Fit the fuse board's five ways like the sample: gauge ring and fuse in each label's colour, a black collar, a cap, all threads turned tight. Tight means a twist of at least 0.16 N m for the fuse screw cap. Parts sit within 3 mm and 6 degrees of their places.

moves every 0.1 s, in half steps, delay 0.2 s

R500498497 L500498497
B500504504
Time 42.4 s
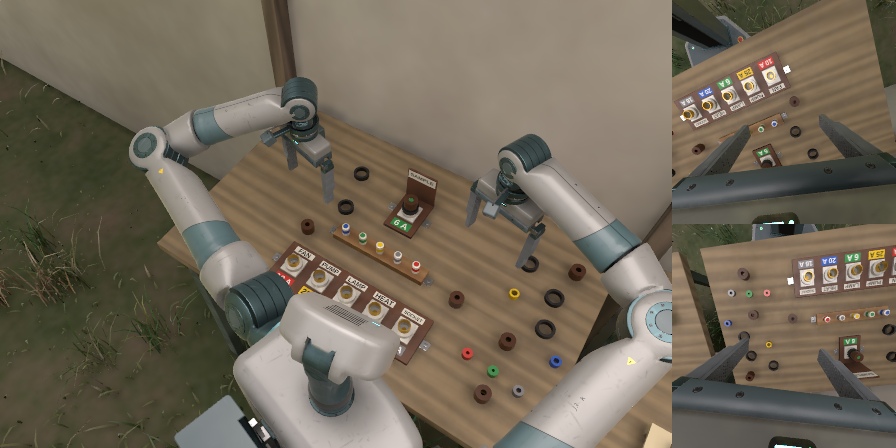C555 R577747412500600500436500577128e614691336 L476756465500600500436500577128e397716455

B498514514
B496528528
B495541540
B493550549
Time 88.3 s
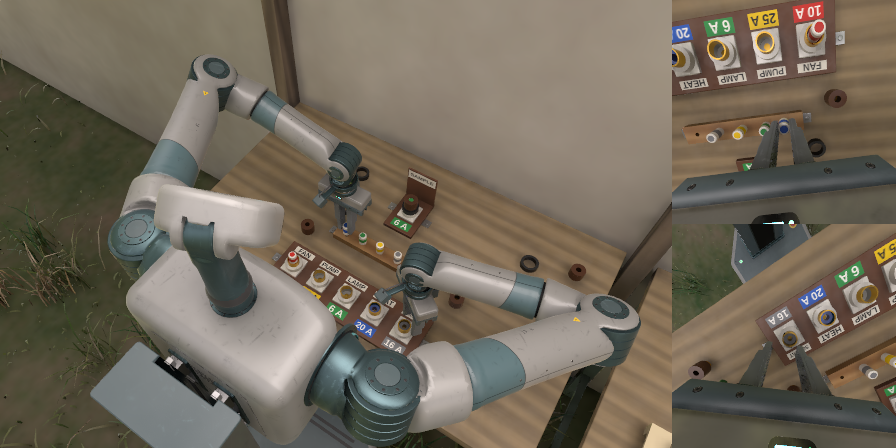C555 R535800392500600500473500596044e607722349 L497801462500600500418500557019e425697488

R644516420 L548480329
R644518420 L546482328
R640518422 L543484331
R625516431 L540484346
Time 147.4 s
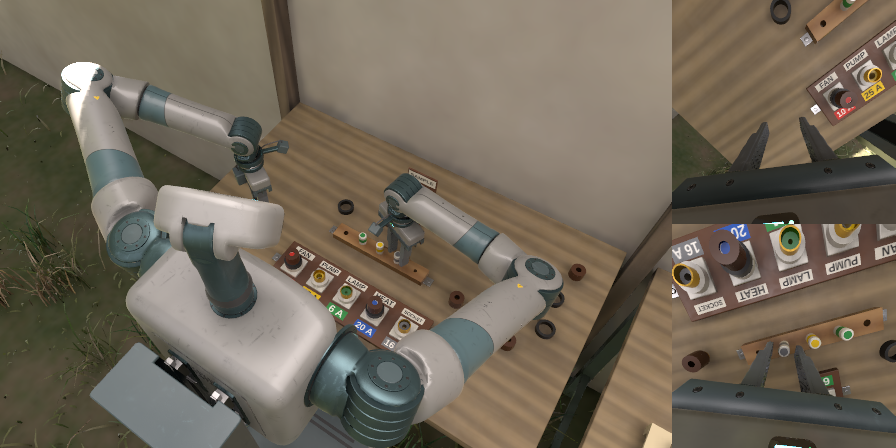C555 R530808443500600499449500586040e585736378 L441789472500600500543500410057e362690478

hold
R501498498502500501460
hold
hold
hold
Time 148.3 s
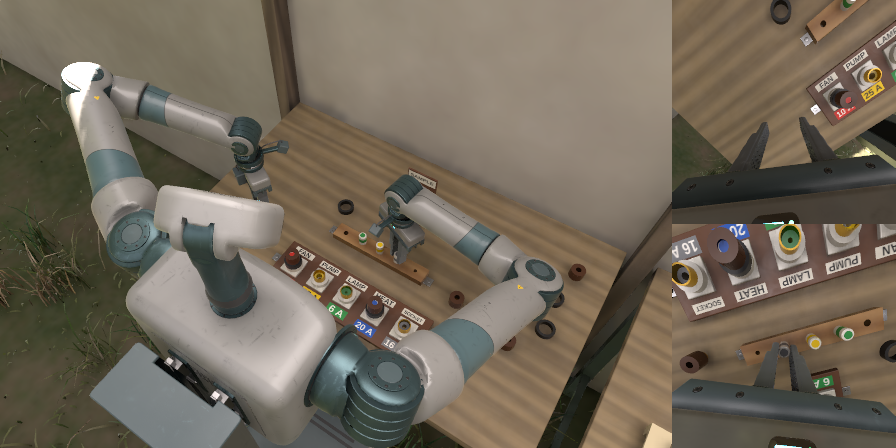C555 R530808443500600500449500586020e586736378 L441789472500600500544500410057e363690478

R503446393 L638518466500414500500
R502458354 L656520462500412500500
R503468334 L663520460500410500500e682524536
R501474323 L663522460500412500500e682530523
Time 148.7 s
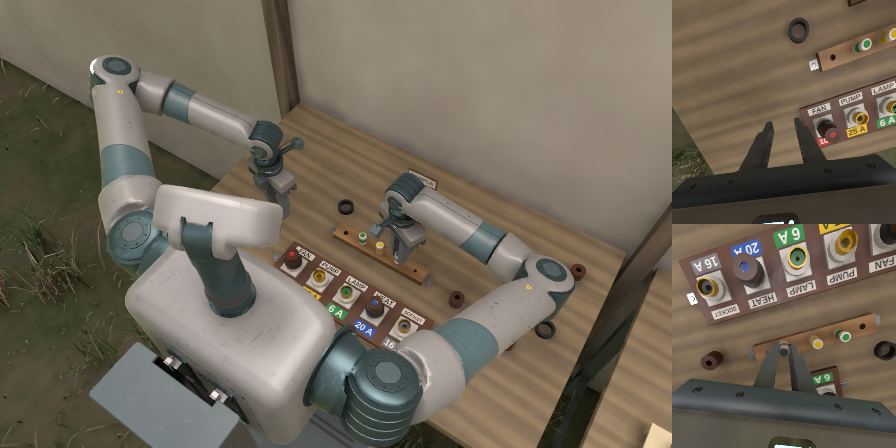C555 R530800436500600501449499586020e590731374 L456791470500600500573500432039e379691484

R499478329 L663522460501412498500e678528512
R500482345 L662522462501414498500
R499490378 L652520464501416498500
R500502416 L631518468501420498500
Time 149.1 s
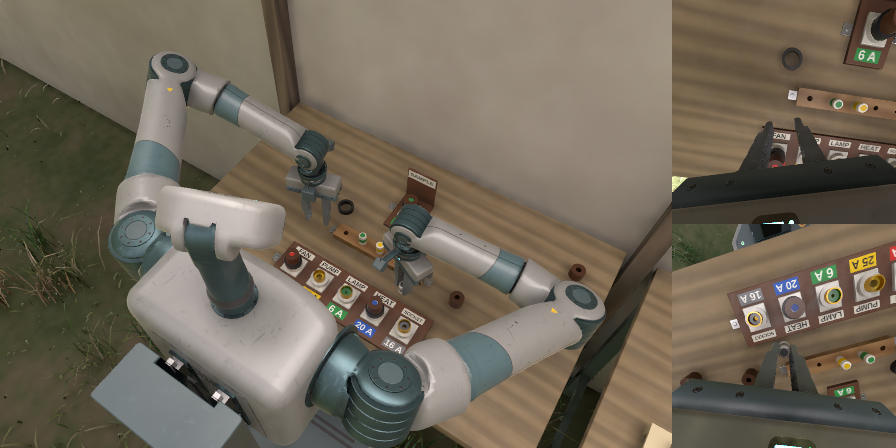C555 R531796413500600501449499586020e600731360 L478794465499600500595501468039e407695489

R499510453 L600518476501426498500
R497514478 L562518485501434498500
R496512492 L532520492500450497500
L512516497
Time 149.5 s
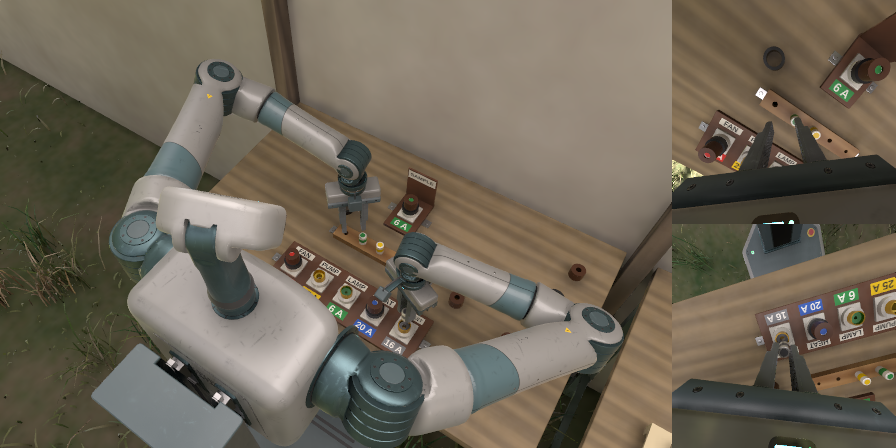C555 R531795394499600501449499586020e603733350 L503798459499600500598501518039e430700488

L502512497
L500506497500496500500
hold
L498500499
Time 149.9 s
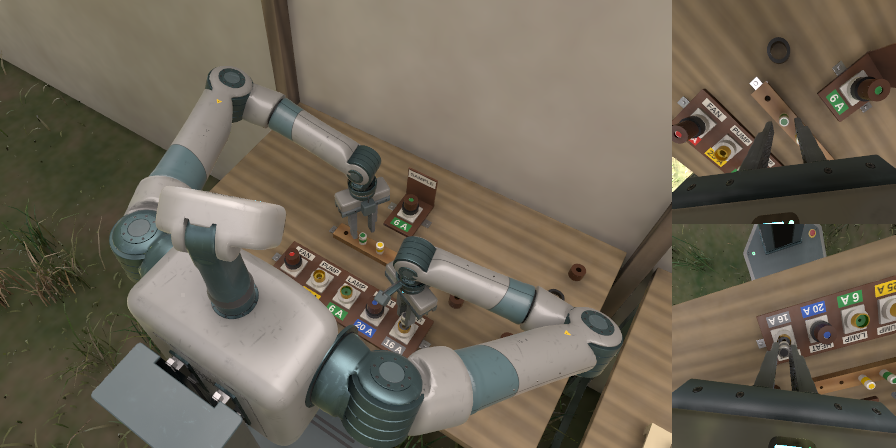C555 R531797393499600500449500586020e603734349 L508801458500600500592500539039e433703487

hold
hold
hold
hold
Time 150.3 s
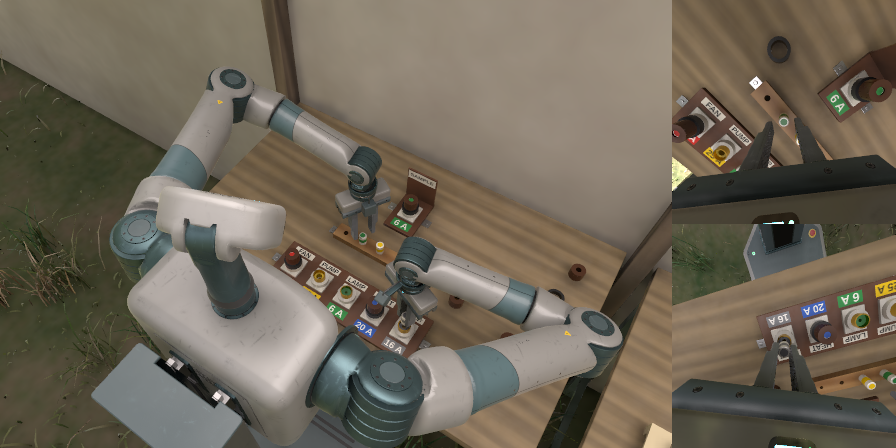C555 R531797393499600500449500586020e603734349 L508801458500600500592500539039e434703487

R496498499 L496498499
hold
hold
L497498500
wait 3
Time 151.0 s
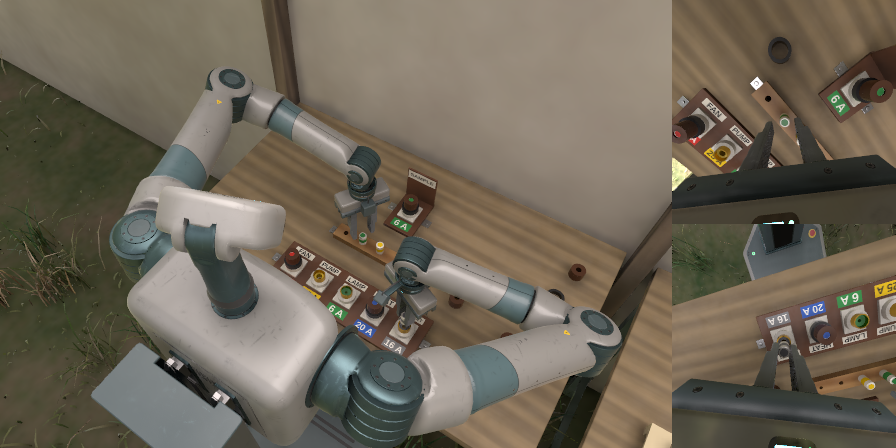C555 R531797393499600500449500586020e603734350 L507801458500600500592500539039e433703487

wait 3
R498504499 L498514499
R500510500 L500526500
R500516500 L500538500e511520496
R500518500 L500538500
R498518499 L498530499
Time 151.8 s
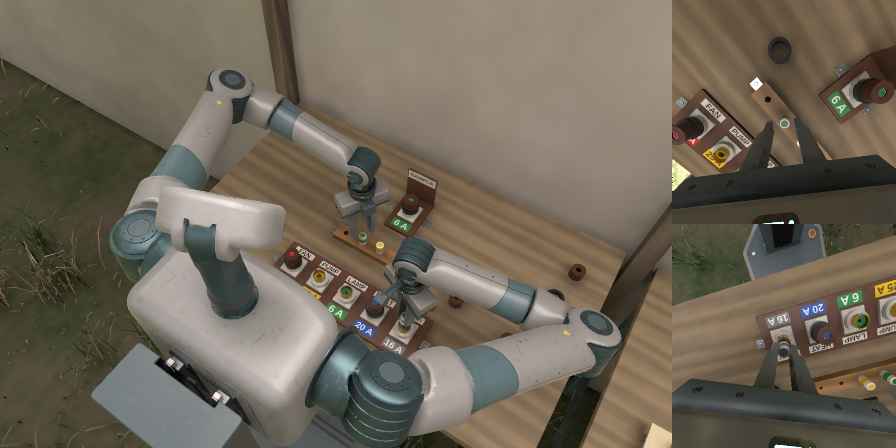C555 R531797393499600500449500586020e603734350 L507803459500600500592500539039e433705487

R500516497 L498518499
R498510499
hold
R498502499
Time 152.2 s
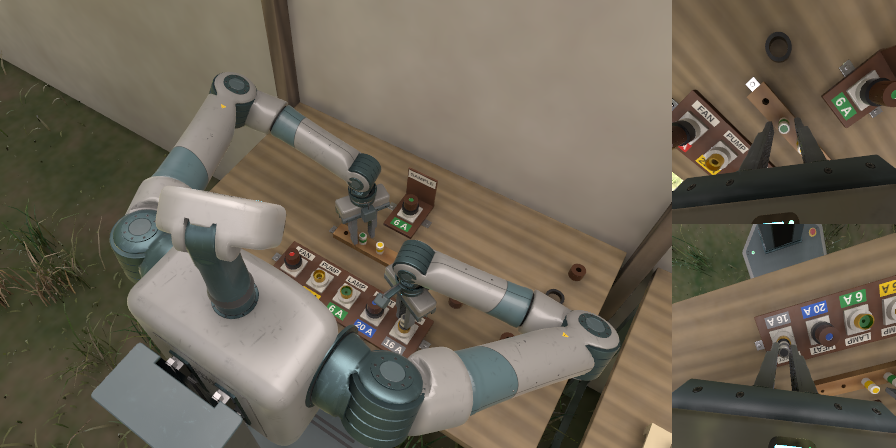C555 R531800394499600500449500586020e603736349 L508808459500600500592501539039e434707486

hold
hold
hold
R498508499 L498498499501500498461
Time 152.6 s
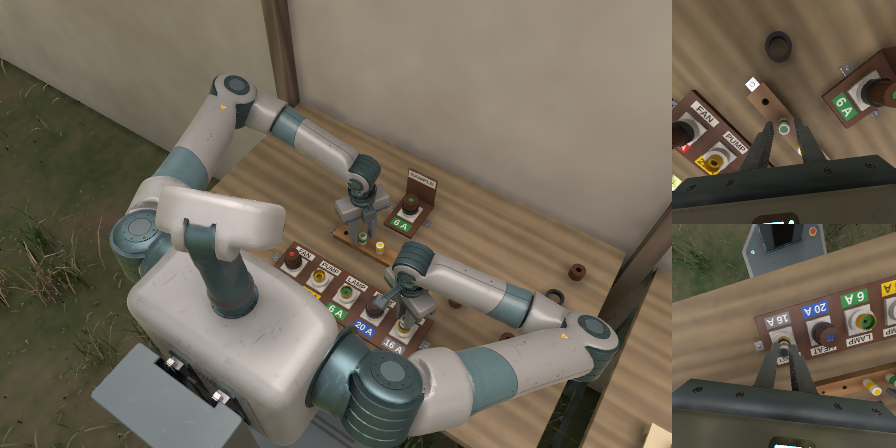C555 R531801394499600500449500586020e602736348 L508809459500600500592500539039e434707486

R498518499
R498520499
R498514499501500498513
Re500498503
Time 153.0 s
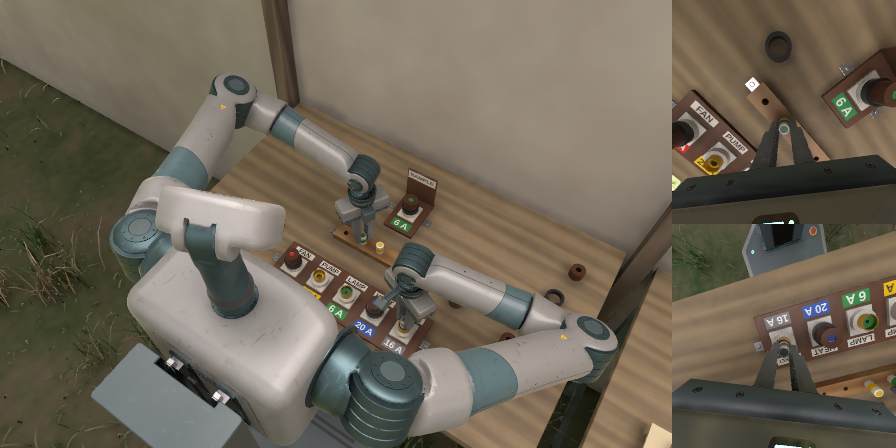C555 R531803394499600500449500586020e602737348 L508809459500600500592500539020e434707486

R498502499
hold
R498494499
R498472499
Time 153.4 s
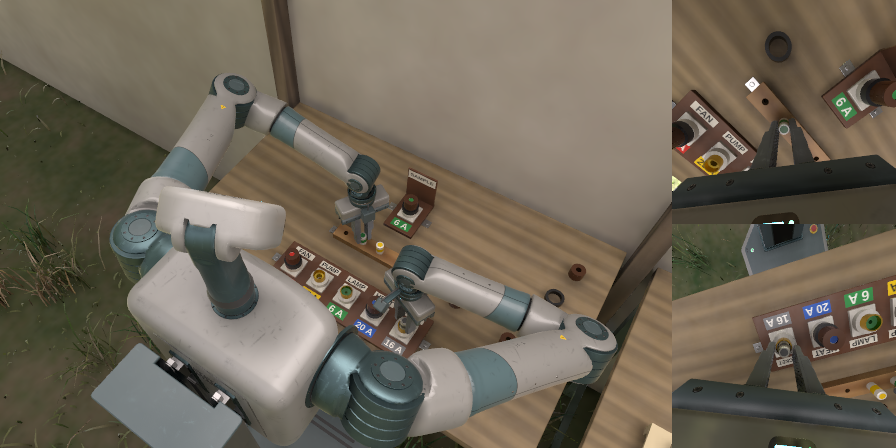C555 R531804394500600501449500586033e602738348 L508809459500600500592500539020e434707486

R501450498500500500532 L498494499
R522444497 L497474498500498500500
R552454498 L496452492500492500500
R596474497 L490440464500474500500
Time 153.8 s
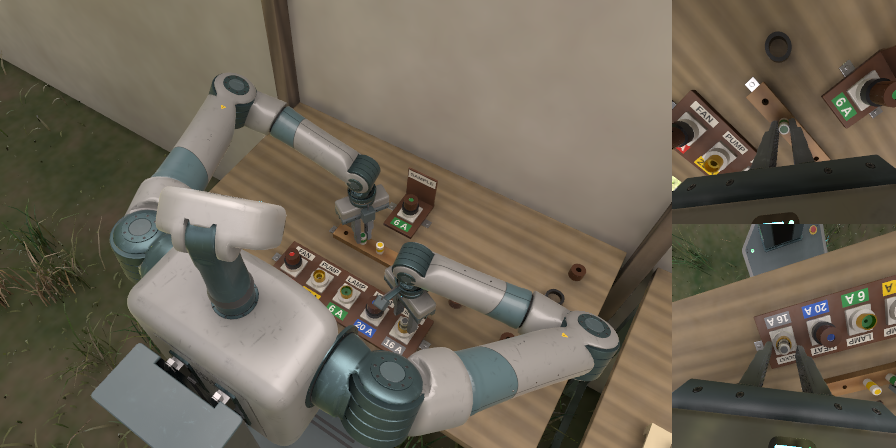C555 R531801394500600501449499586044e603736349 L508809459500600500592500539020e434707486

R632494497 L481440430499452502500
R658508496e543448376 L468450391499428502500
R671516496 L462460366499414502500
R673518496 L457470354499406502500e525556487
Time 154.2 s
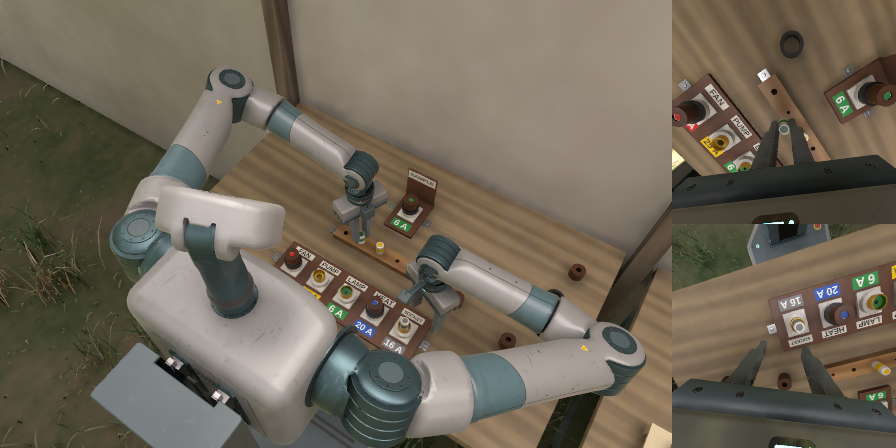C555 R543796394500600500449500586065e608729339 L506801455501600500587499549020e433704487

R672518498 L456476351499402502500e524596483
R671518496 L460482367499402502500e529596479
R672518498 L465484389500406500500e533578477
R675518497 L474494423500416500500e525556481
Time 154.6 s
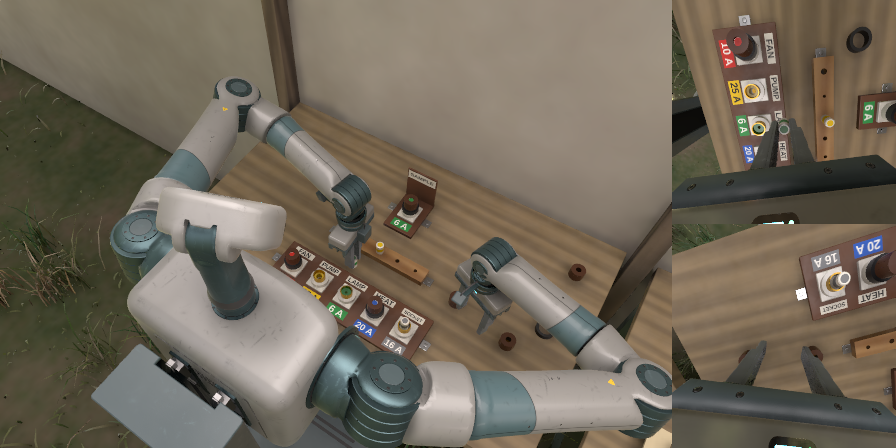C555 R570799393499600500449499586065e613722321 L501796433500600500555500584020e436709485

R674518499 L484506452500432500500e515542487
R659516498 L492514478500454500500
R636514498 L495514491
R598514498 L497510498
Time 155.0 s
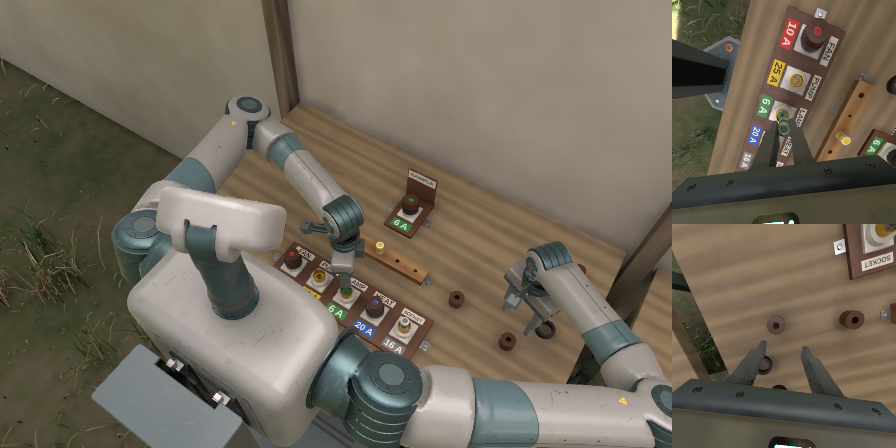C555 R597802393499600500449499586065e614718311 L496794419500600501511499599020e441720482

R561518497
R528518499
R510516500
hold
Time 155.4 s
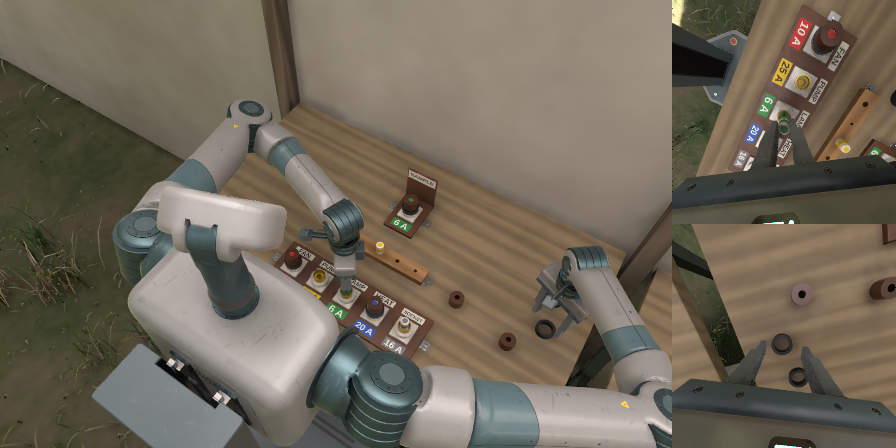C555 R616805393499600500449499586065e614718310 L496796418500600501500499600020e441722481

R497504500
hold
hold
hold
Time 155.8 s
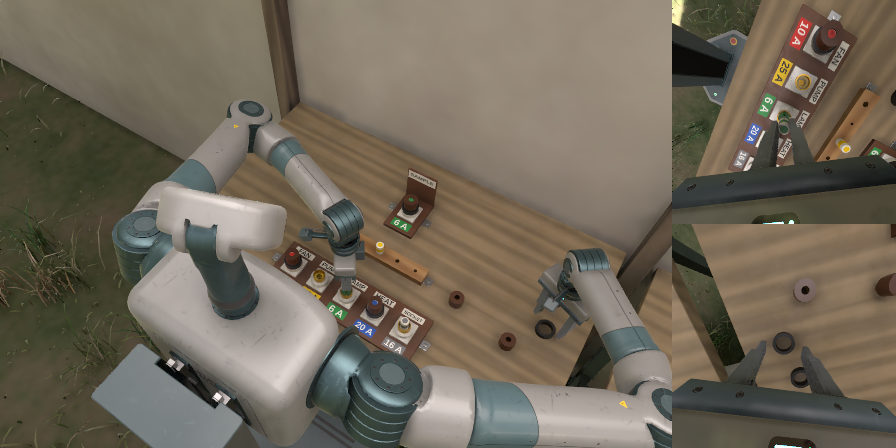C555 R618808393500600500449499586065e614719310 L496797418500600501500499600020e441722481

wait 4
R497516498 L494504501
R497532498 L493510499
R497548498 L493516499498500499500
R498548499 L494518501
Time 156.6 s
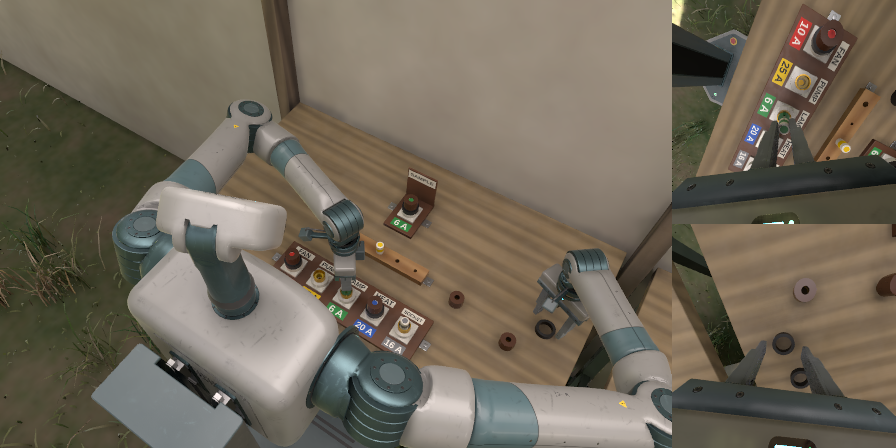C555 R617809393500600500449500586065e614719310 L496797418500600501500499600020e441722481

R498536499 L497518500
R498522499 L497516500
hold
hold
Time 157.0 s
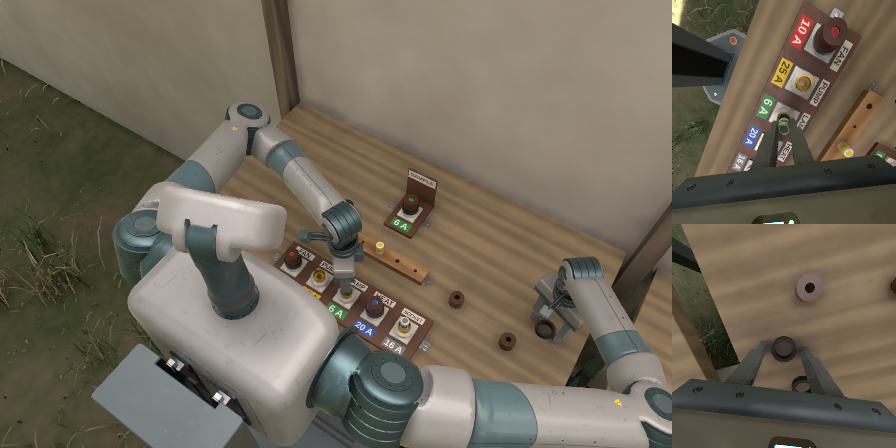C555 R617816393500600500449500586065e613722311 L496799418500600500500500600020e440724481

L496502499
hold
hold
hold
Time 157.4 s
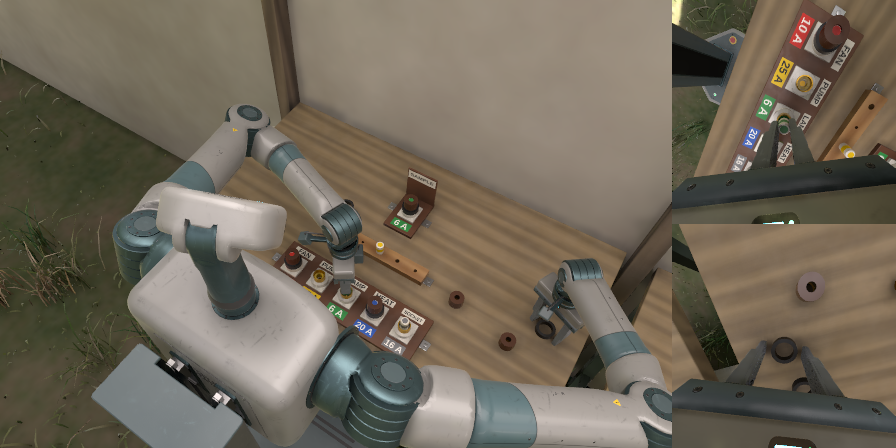C555 R618817393500600500449500586065e613723311 L496801418500600500500500600020e439725481

L498498499
hold
R497496500500500500460 L498504499
R497496500500500500460 L498514499
R497496500500500500460 L496520499
R497498500498500499490 L497518500
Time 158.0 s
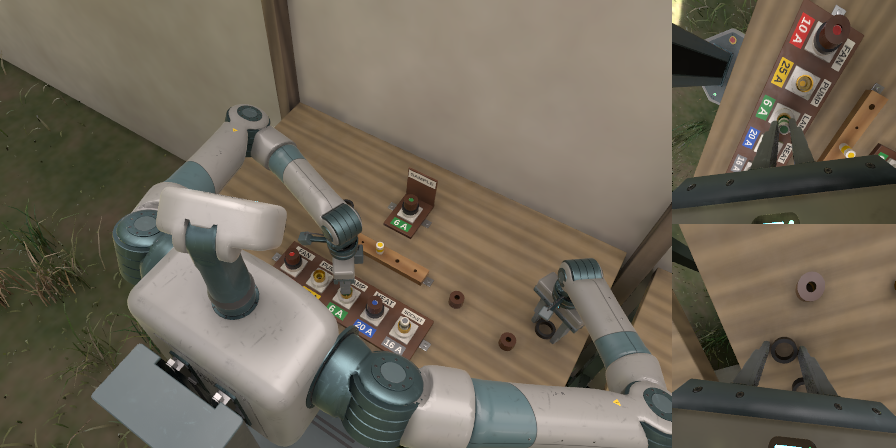C555 R618817393500600500449500586046e613723311 L496801418500600500500500600020e439726481

R496498499498500499490 L497510500500500500513
R497498498500500500490
hold
hold
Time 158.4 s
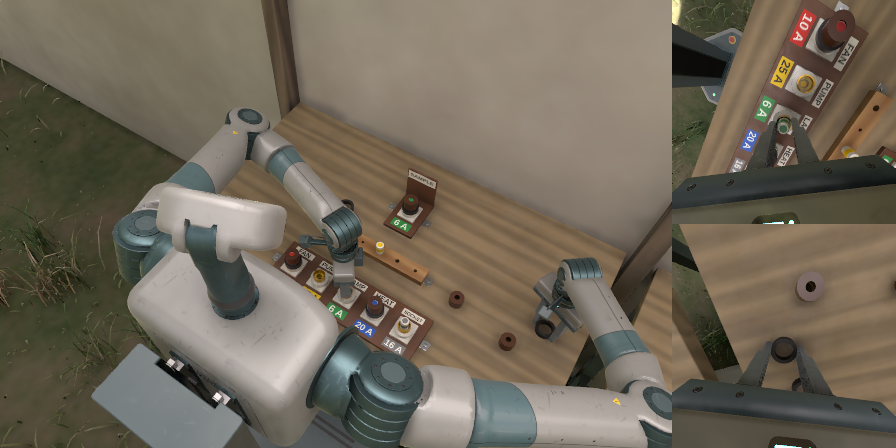C555 R618817393500600500449500586045e613723312 L495804418500600500500500600033e439728481

L498486499
L498462499
R494484501 L504446508500492500506
R487460500e505480504 L516446525500478500500
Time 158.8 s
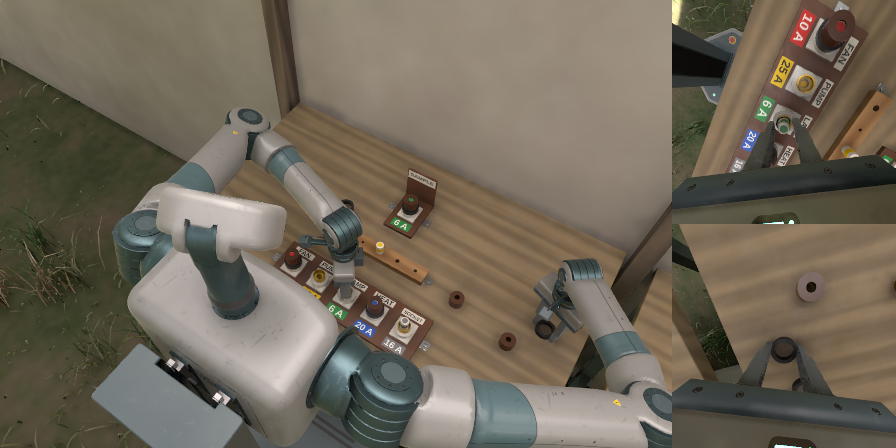C555 R618817392500600500449500586045e613723311 L496803418500600500500500600033e439728481

R462438500 L535462553500458500500
R423428501 L557480586500438500500
R382434502 L575498612500422500500
R354446502 L587508626500414500500
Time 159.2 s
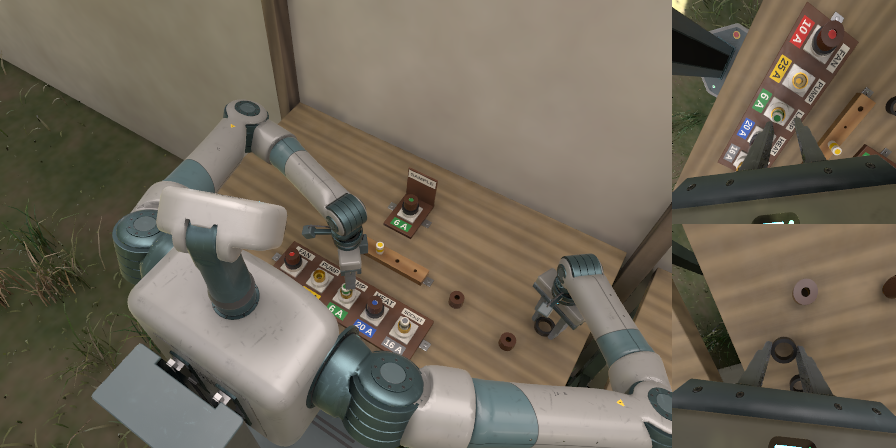C555 R615811393500600501449500586045e614721311 L499796422500600500487500599039e439723482

R339460501 L583512624500410500500e507504498
R333470499e498512544 L576512610501410498500e514504495
R330474499 L557514586501418498500
R330474499 L538516555501430498500
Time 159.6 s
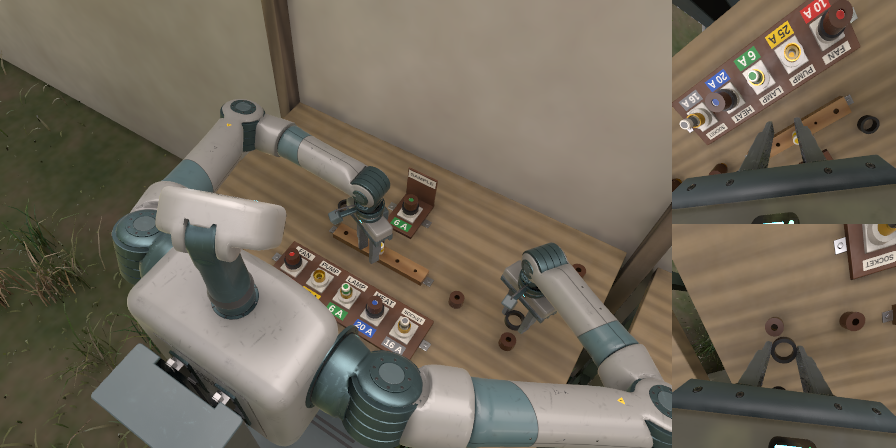C555 R593803393501600501449500586045e614719311 L512797441499600499444500583039e438723482

R330474499 L518518529501450498500
R330476499 L506518512503470500500
R330476499 L500514503
R332476501e464540624
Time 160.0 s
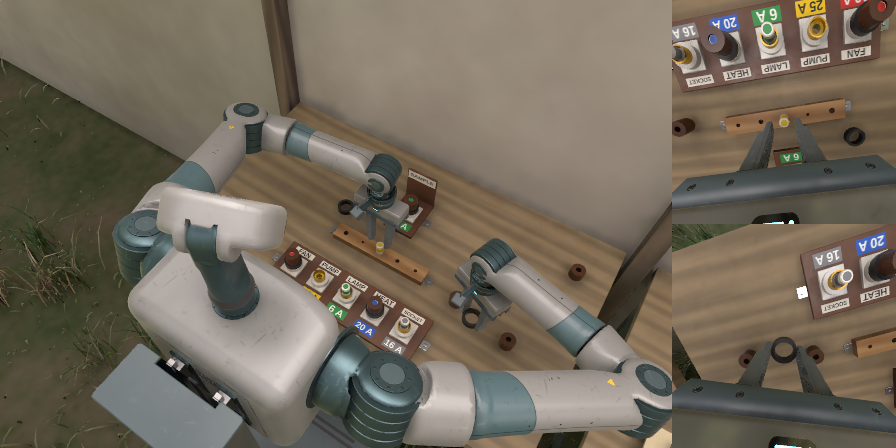C555 R570800393500600501449500586045e613722321 L518800450499600499419500559039e440724482

R343478499e460534626
R363480500
R396488500
R433500498
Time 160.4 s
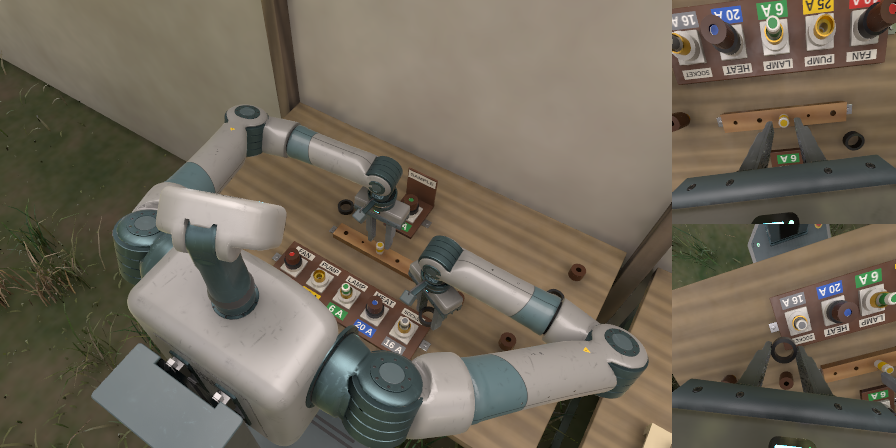C555 R541796393500600500449500586045e608729339 L519801451499600500416499554039e440726481

R464510497
R484514498
R494512498
hold
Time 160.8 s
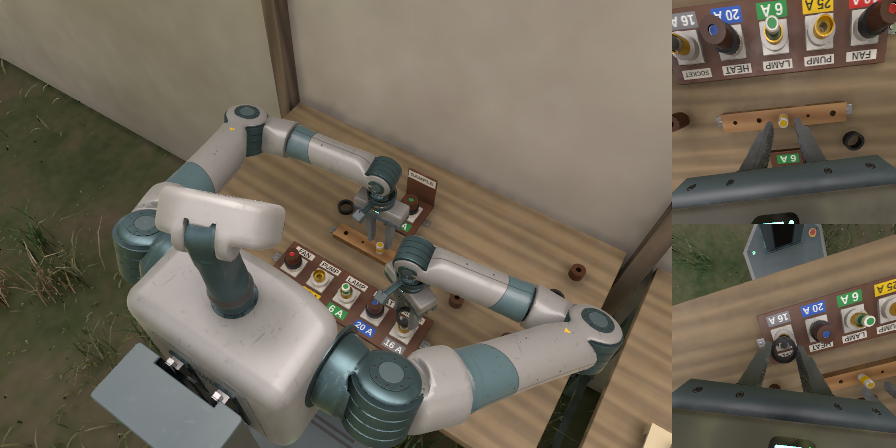C555 R531796393500600500449500586045e603733350 L519802451500600500416500554039e440726481

hold
hold
hold
hold
hold
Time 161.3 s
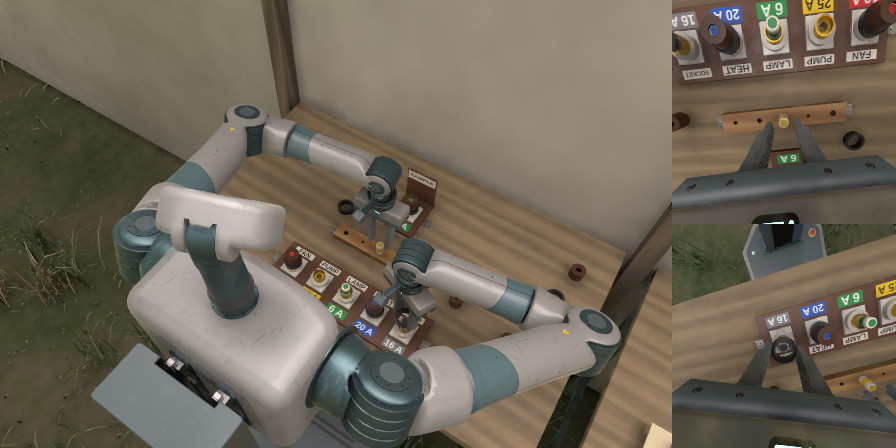C555 R530798393500600500449500586045e603734350 L519802451500600500416500554039e440726481

hold
R498508499 L498512499
R501518498 L497526498
R501530498 L497538498
R500534500 L497538498
R498532499 L497528498
R498526499 L498518499
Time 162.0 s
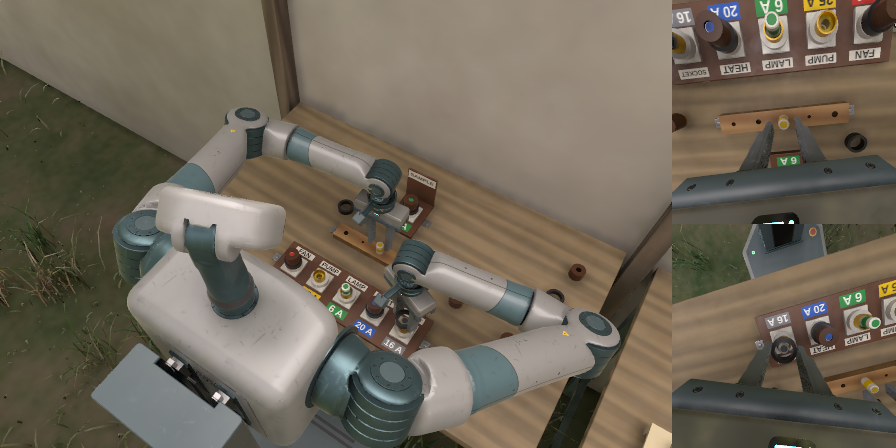C555 R531799393500600500449500586045e603735349 L519804451500600500416500554039e440727480

R497520498
R497516498
R498510499
hold
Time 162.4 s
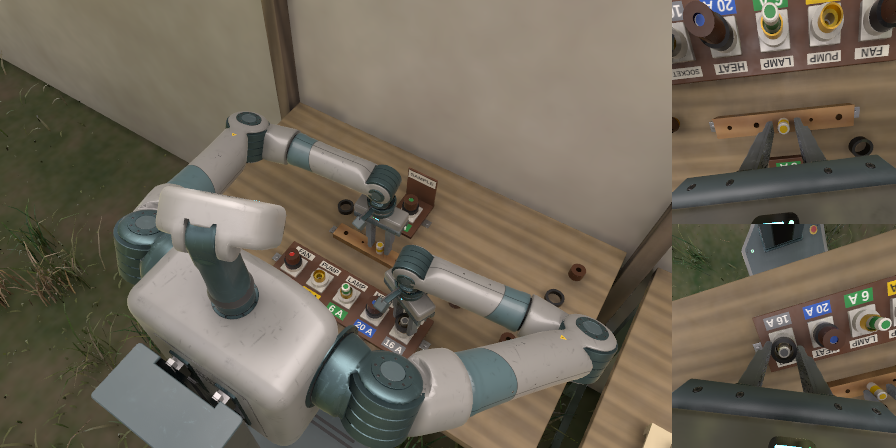C555 R531804393500600500449500586045e602738348 L519808451499600500416499554039e440730480

hold
hold
R498508499 L498498499498500499461
R498516499
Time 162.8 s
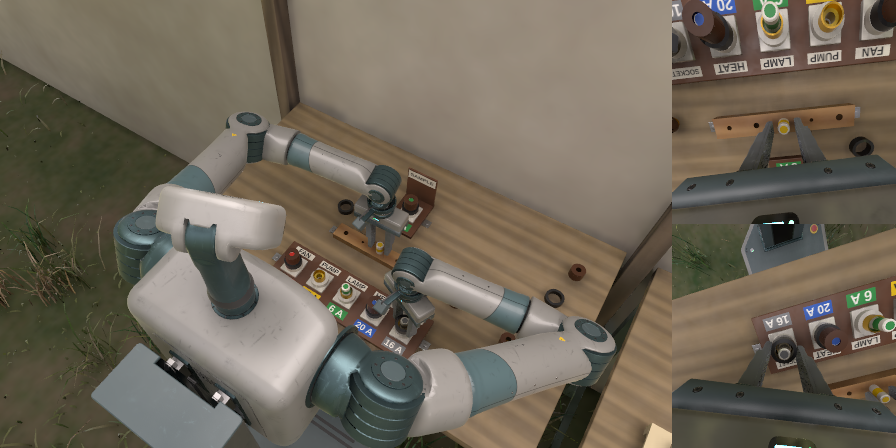C555 R531806393500600500449500586045e602739347 L519809451500600500416500554039e440730480

R498516499
R498512499498500499514
hold
hold
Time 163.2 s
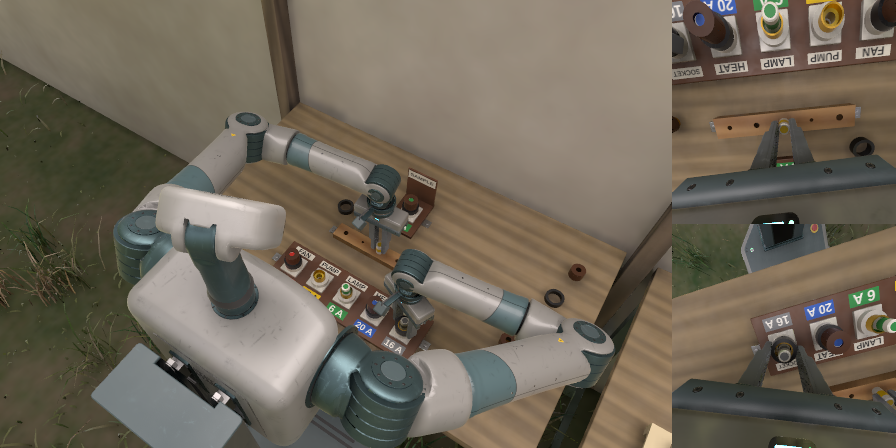C555 R531808393500600500449500586045e601740347 L519809451500600499416500554019e439730480

hold
R498494499
R498472499
R500448500 L498494499
R513442503 L497474498
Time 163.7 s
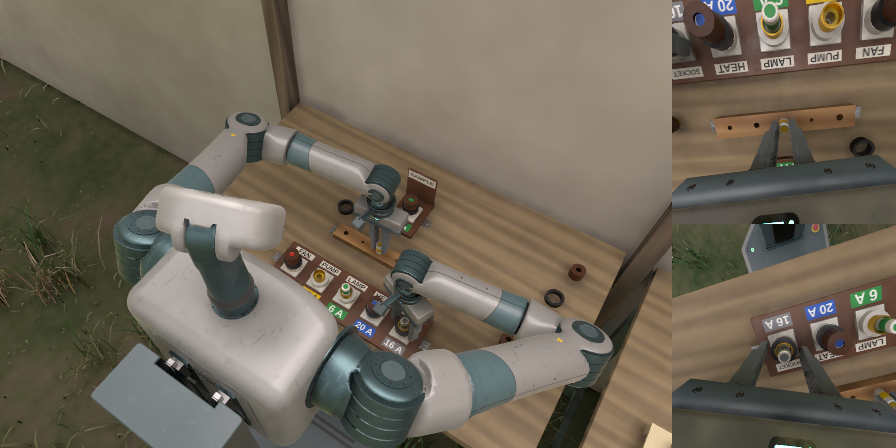C555 R531809393500600499449501586059e601740347 L519809451500600499416500554019e439730480

R533452506500500500506e523456487 L491450495
R573474514e535452456 L464438482
R612490522e541446431 L432438464
R643500528 L395450446
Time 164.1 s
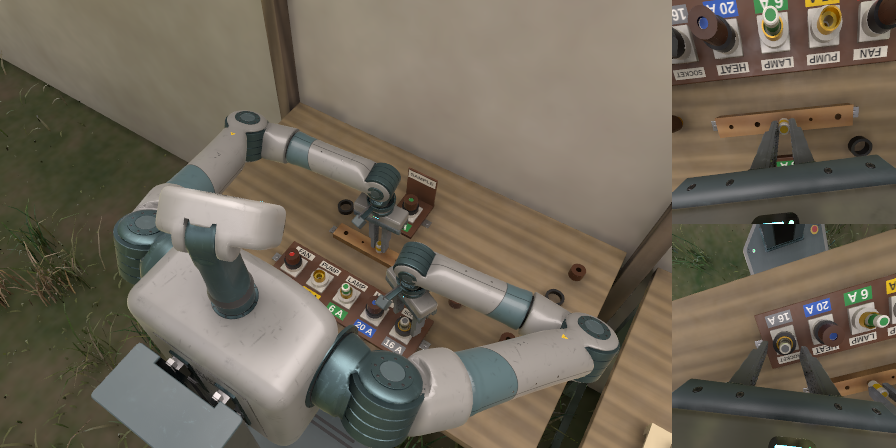C555 R532802394500600500449500586059e603736348 L519807450500600499416500554019e439729480

R661504532 L372462433500500500500e418488520
R671506535 L356470428e415494515
R675506536 L353476425e412500512
R677506537 L365480432e424502506
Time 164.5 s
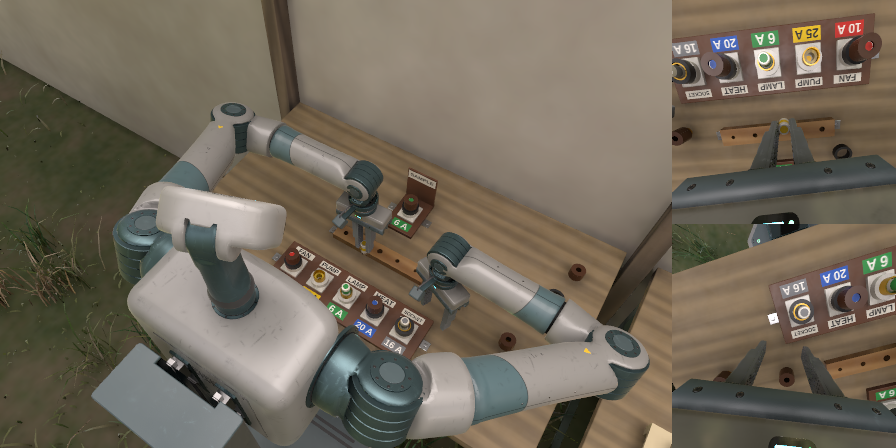C555 R549801397500600499449500586065e609728336 L508798445501600500416501554019e430725483

R678506535 L386486441e436506503
R677506534 L419496457e460506499
R677508534 L451508475
R675506536 L474514487
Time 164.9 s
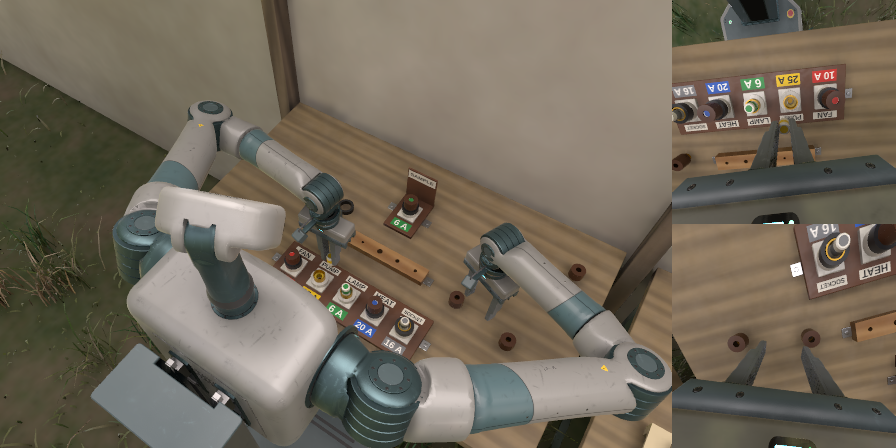C555 R577802403499600499449500586065e613722327 L487794434501600500416501554019e417725485

R674506534 L488514496
R659506533 L494510498
R636506528
R596510520
